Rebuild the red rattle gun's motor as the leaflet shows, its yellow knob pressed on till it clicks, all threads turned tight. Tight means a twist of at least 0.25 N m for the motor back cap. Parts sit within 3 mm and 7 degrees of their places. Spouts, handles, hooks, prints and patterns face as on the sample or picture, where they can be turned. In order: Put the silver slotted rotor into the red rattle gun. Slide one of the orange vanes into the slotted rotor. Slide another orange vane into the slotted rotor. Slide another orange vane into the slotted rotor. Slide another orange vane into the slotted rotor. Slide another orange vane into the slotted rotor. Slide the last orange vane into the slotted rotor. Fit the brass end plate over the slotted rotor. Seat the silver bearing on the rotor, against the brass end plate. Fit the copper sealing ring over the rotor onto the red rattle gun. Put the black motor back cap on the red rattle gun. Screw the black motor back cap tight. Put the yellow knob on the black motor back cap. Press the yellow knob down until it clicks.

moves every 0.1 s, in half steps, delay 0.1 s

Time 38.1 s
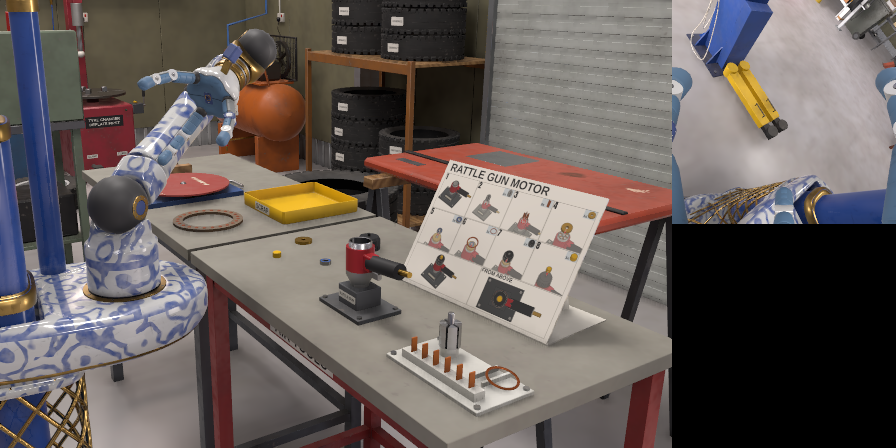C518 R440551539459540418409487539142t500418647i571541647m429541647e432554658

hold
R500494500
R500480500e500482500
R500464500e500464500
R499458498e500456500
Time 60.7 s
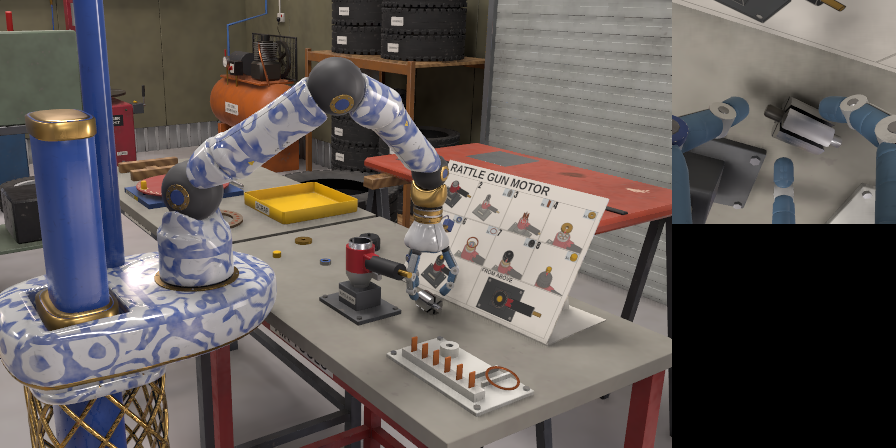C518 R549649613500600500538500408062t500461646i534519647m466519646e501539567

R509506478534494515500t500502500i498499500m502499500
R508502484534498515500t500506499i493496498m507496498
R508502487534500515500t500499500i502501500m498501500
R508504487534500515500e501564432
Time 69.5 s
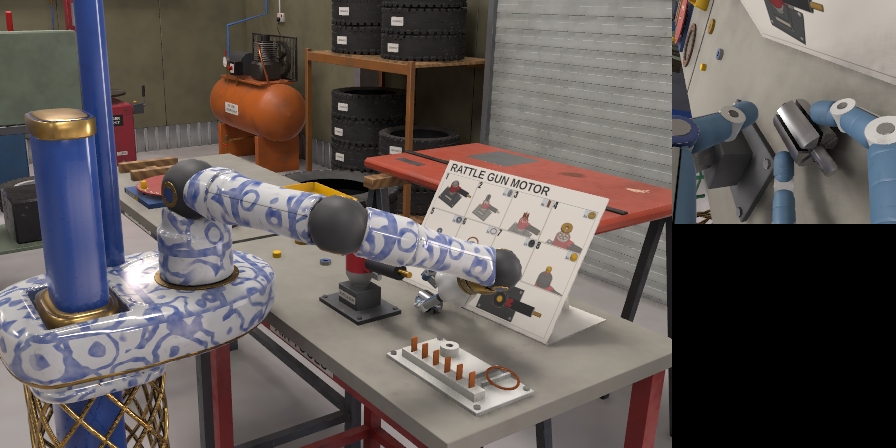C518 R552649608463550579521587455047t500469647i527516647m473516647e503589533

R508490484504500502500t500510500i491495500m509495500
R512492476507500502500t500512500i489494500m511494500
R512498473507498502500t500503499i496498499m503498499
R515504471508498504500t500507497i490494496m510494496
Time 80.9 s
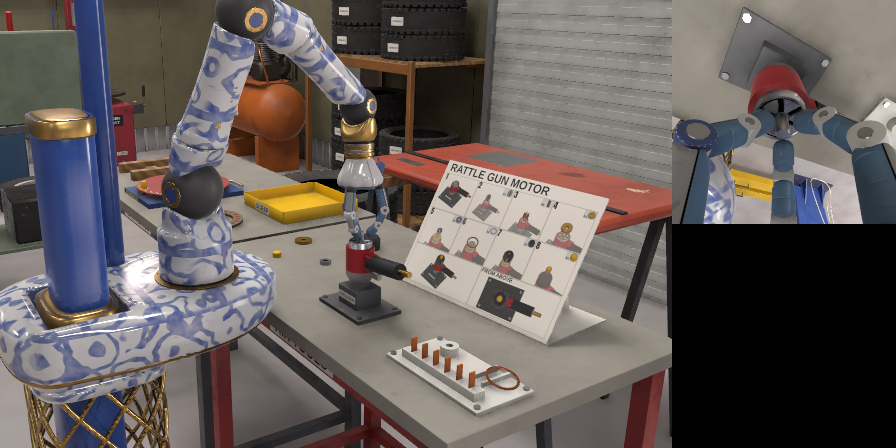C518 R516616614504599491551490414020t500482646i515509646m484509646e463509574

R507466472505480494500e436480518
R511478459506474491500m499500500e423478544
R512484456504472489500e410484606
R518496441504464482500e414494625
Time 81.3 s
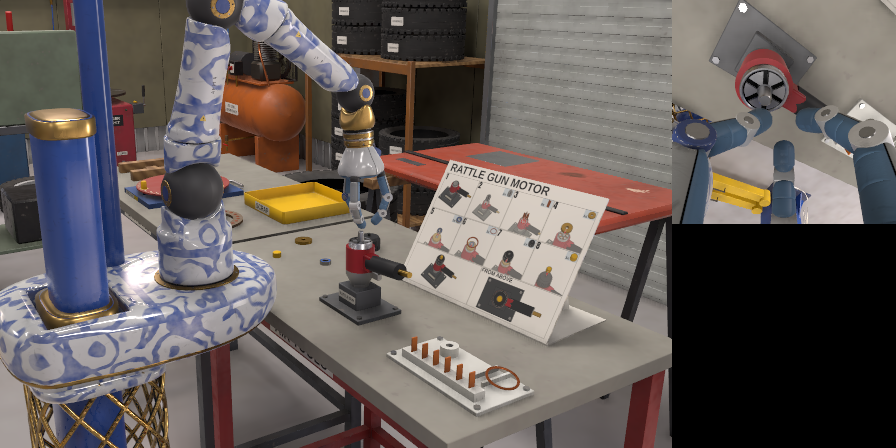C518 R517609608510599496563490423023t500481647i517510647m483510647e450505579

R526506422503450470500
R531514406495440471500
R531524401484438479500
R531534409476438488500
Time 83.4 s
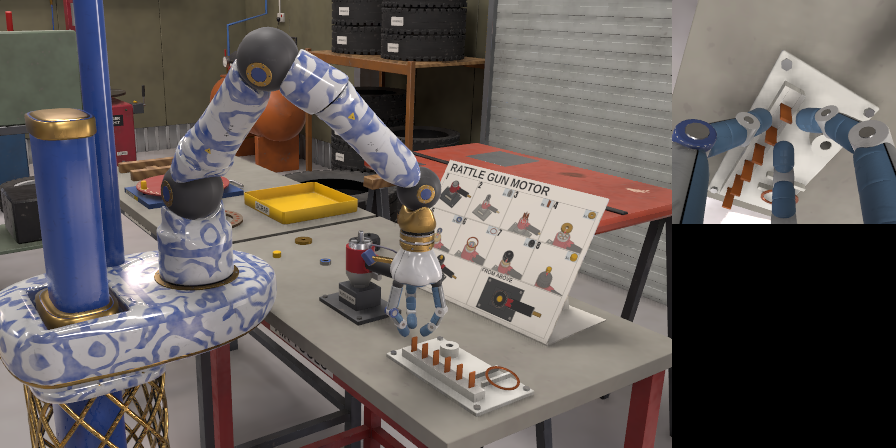C518 R537642552501600500585499553023t500481647i517510647m483510646e475526543

R499526498t500505500i496497500m504498500
R500518500t500505500i496497500m504498500
R500510500t500505500i496497500m504498500
Rt500505500i495498500m504498500
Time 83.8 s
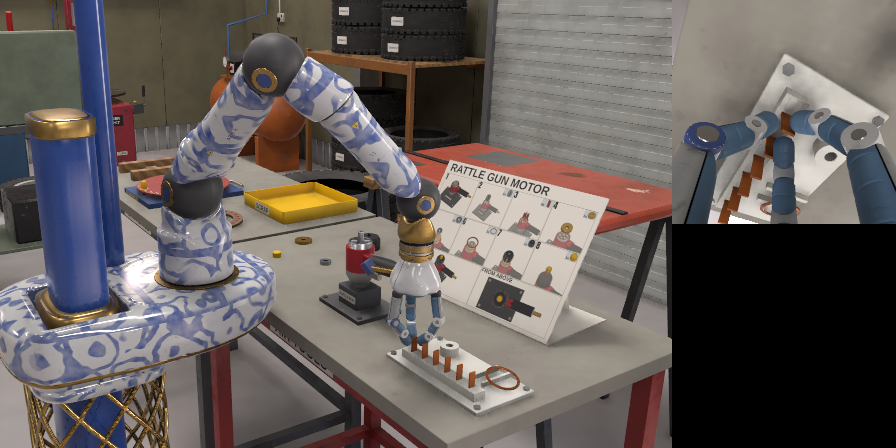C518 R537647551501600500585499553012t500487647i512507647m487507647e478528542

Rt500505500i495498500m504498500
Rt500505500i495497500m504497500
Rt500505500i495497500m504497500
Rt500502499i497498499m502499499
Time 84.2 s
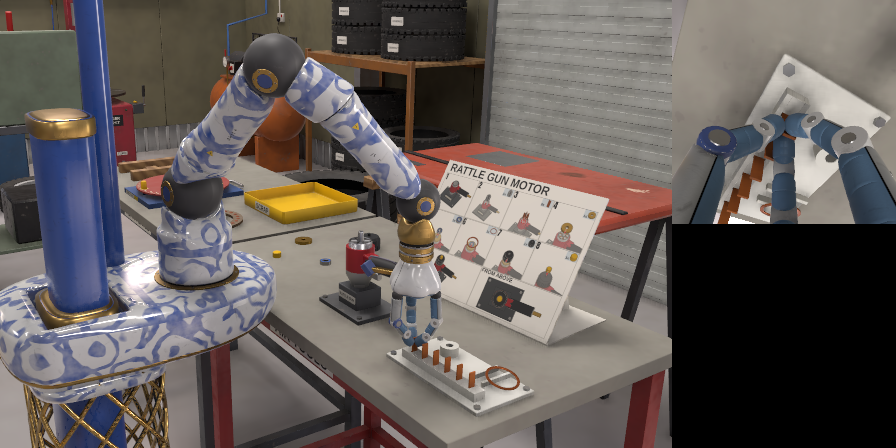C518 R537647551501600500585499553002t500492647i508505648m491505647e478528542

R500496500t500505497i493496496m506497496
R500478500t500508495i490494492m510495493
R498454504499502498500t500509495i489494492m512494493
R492434516496506491500
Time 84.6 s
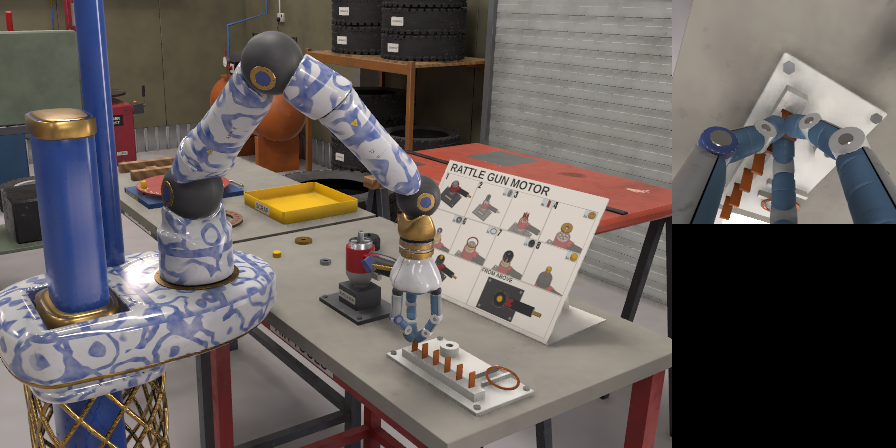C518 R536644551501600500585499553000t500494646i507504647m492504646e477527543

R485424529495510484500t500507496
R480428543495512474500
R476438551496514468500
R470442560499516468500
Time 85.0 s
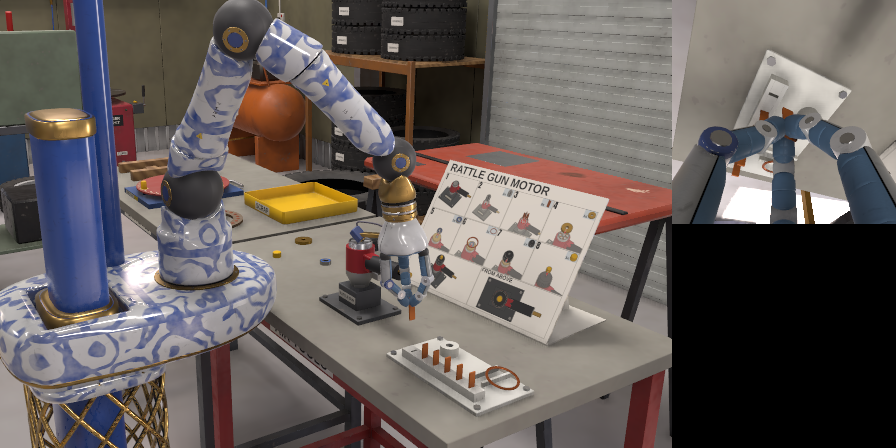C518 R534629558516599496588488547000t500494646i507504646m492504646e465515554

R468442567504516472500
R466444571509516483500
R464448575511518494500
R463450581514518502500
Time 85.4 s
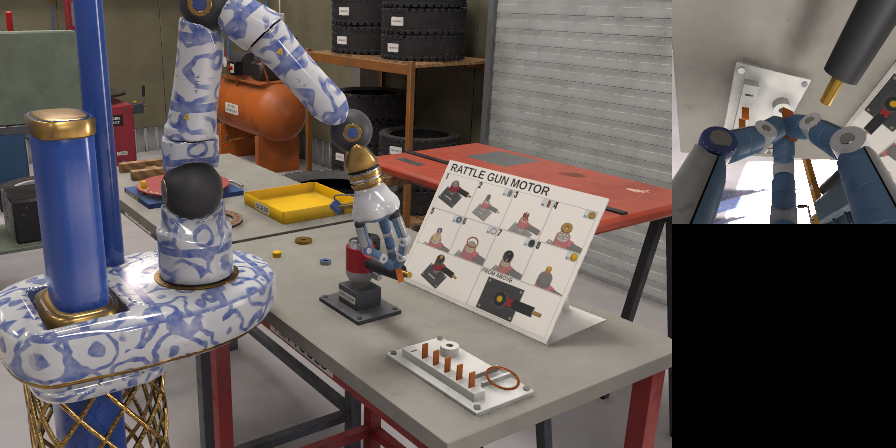C518 R527617572532595495589472535000t500494646i507504646m492504646e448505577

R465450589517518502500e436512637
R466450594518518507500e439518604
R465454592517518515500e451520575
R466462591514516525500e474516552
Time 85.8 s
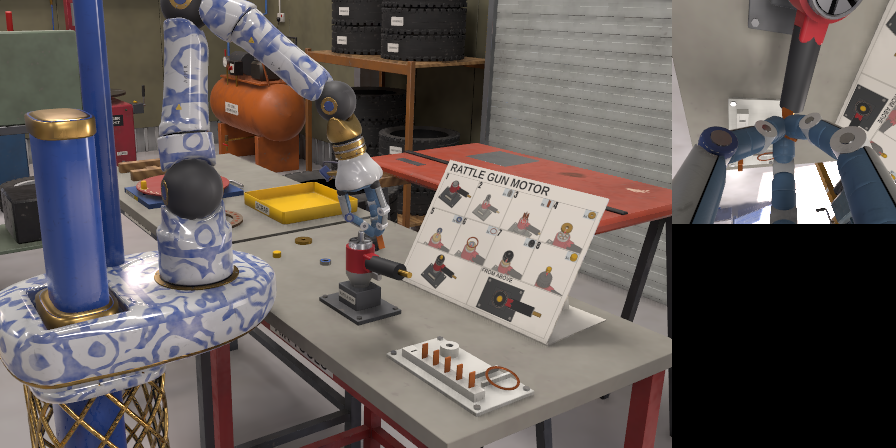C518 R519606591529596500594472520000t500494646i507504646m492504646e434506605

R468472590509514531500
R470492583503514530500
R471514577499514526500e515508523
R482532552499510516500
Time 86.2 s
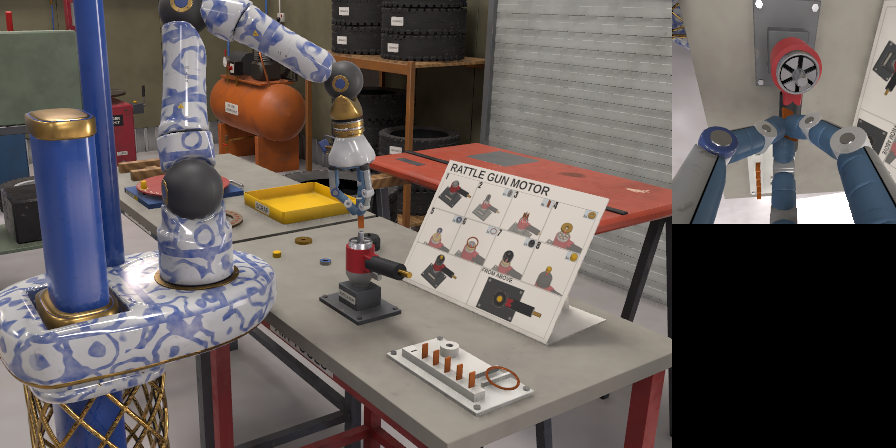C518 R512603608510599501599490507000t500494646i507504646m492504646e431509615

R493538523500504507500
R498528504
hold
Ri489496493
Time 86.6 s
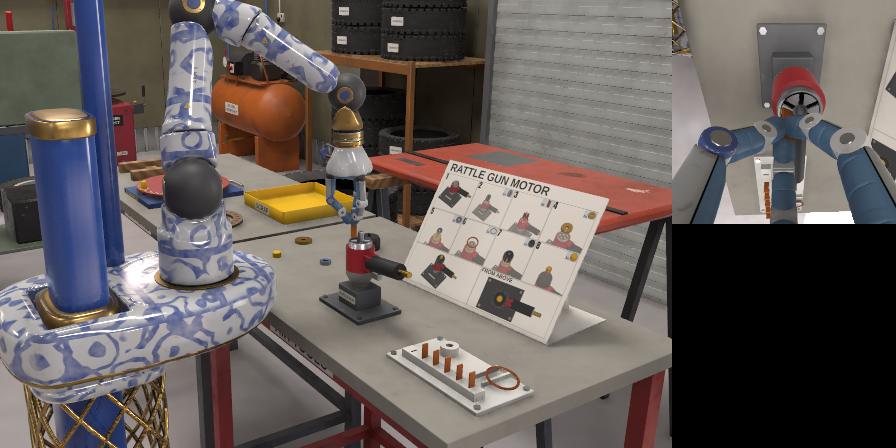C518 R510610613505600500600495504000t500494646i507504646m492504646e435510617

hold
hold
R501500502500504500500
R502504506500506500500
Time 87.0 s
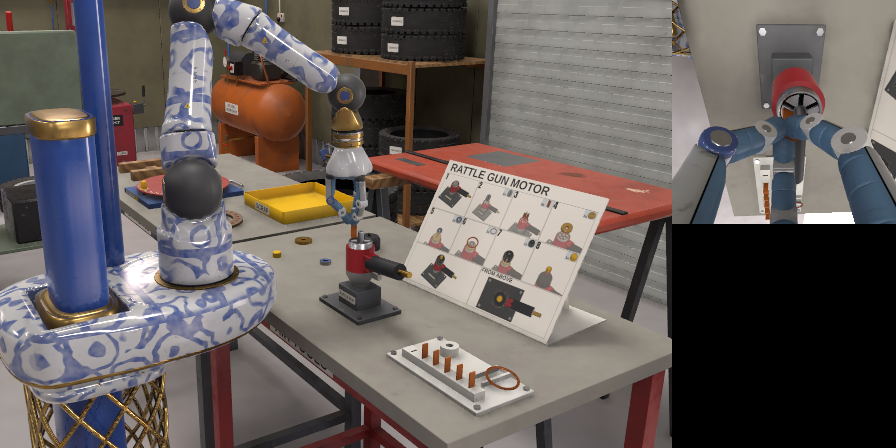C518 R510610613505600500600495504000t500495646i507504646m492504646e435510617

R501508504498506501500
R500510503
R500510500500500500500
R500510500
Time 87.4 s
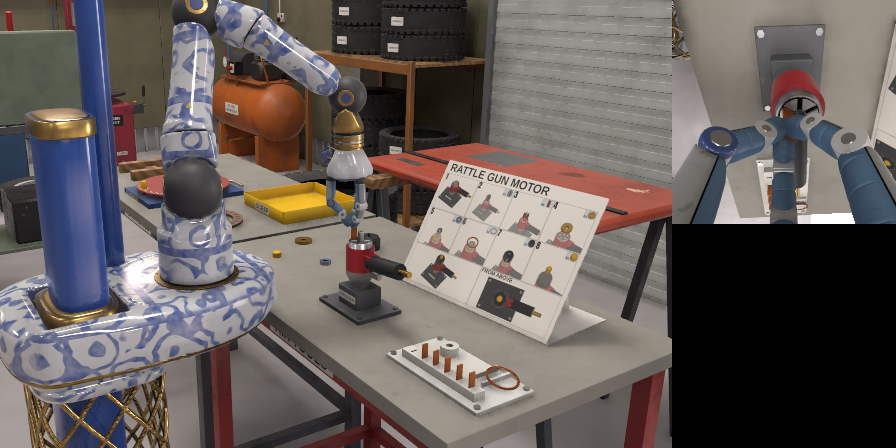C518 R510611614504600499600496501000t500495646i507504646m492504646e436511619

R500510500500498500500
R500512500500498500500
R500512500500496500500i489495494m511496494
R500512497
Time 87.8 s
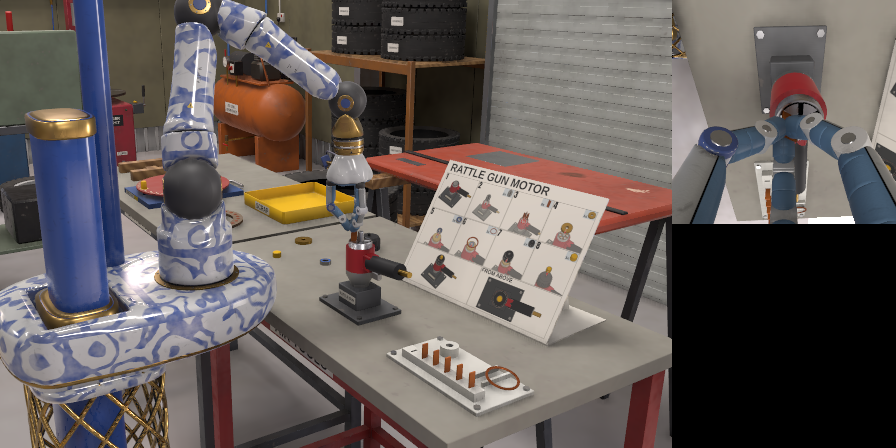C518 R510614614505600500600495502000t500495646i507504646m492504646e437511619

R499510498500498500500
R500510500
R500512500
R500512500
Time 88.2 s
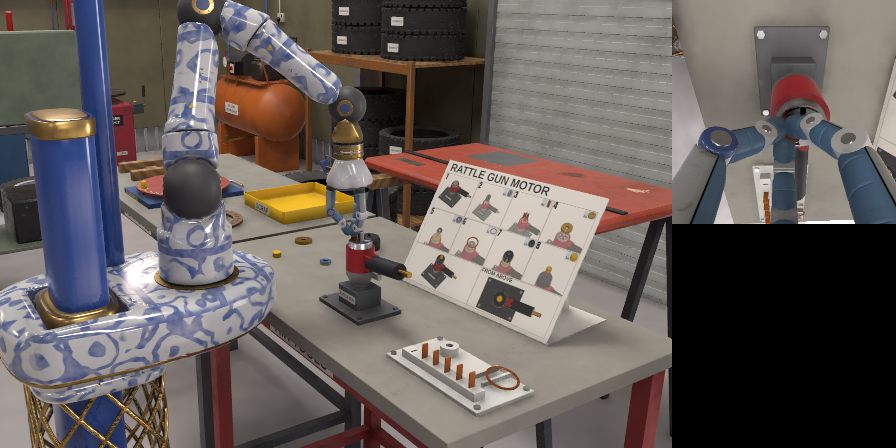C518 R510616614505600500600495504000t500495646i507504646m493505646e438511619

hold
hold
Rt500506497
Rt500503498i494498497m505498497
R500498500t500499500i501500500m500500501
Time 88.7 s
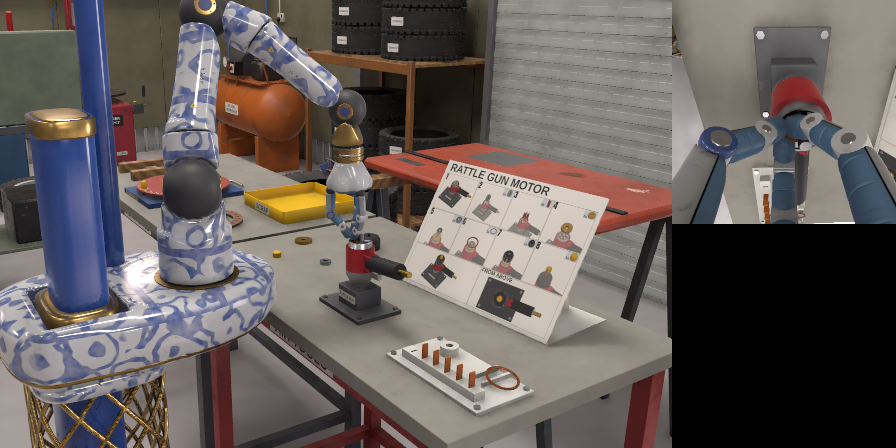C518 R510617614505600500600496504000t500495646i507504646m493505646e439511619

R500496500m499500500
R500496500t500498500i501501500m499501500
Ri501501499m498501499
Rt500497500i503502500m497502500
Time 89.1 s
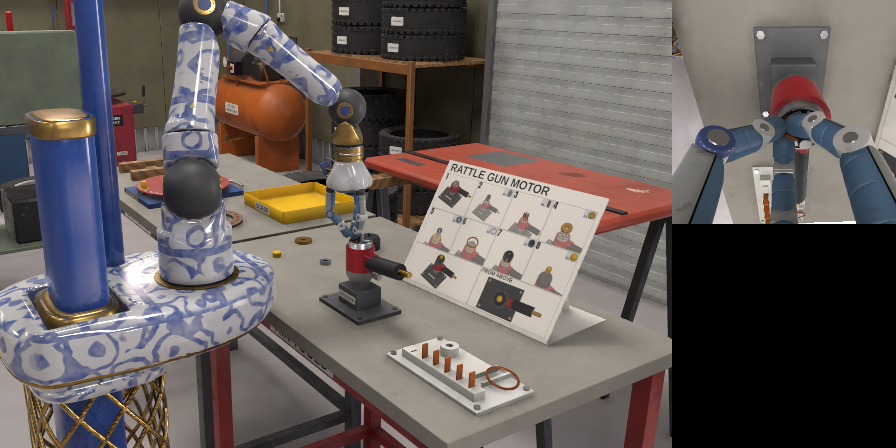C518 R510617614505600500600495504003t500493646i509505647m491505647e439511619

Rt500490500i508505500m492505500
Rt500489500
Rm495503500
R500486497502498499500
